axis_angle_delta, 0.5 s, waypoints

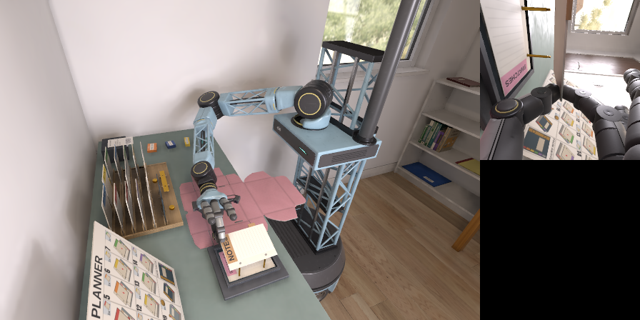R 577 363 97, 6 99 -11, 1 11 99, 0, tips 0 -10 175, 30 97 176, 0 9 178, -30 98 175. Base. Camera 728 865 717, -31 -78 -55, -94 35 3

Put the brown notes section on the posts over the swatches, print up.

position: 0.0 0.0 -0.5; rotation: 0.26 -0.38 -0.89 0.7; gripper: 0.0; thumb: 0.0 1.9 -0.9; index: 0.0 0.0 0.0; middle: 0.0 -2.9 -1.6; ring: 0.0 0.1 0.0
